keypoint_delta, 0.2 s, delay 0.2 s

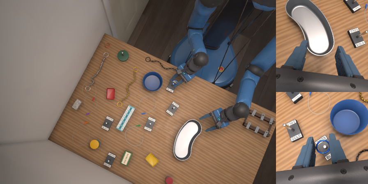R 192 1396 271, -50 78 -38, -60 0 80, 31. L 352 1378 36, -59 76 -27, -42 0 91, 60. Base. Camera 1526, -1 99 15, 100 1 0

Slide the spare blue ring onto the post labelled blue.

R500531500492500510507500490 L500500500500499501500499501 B500500500
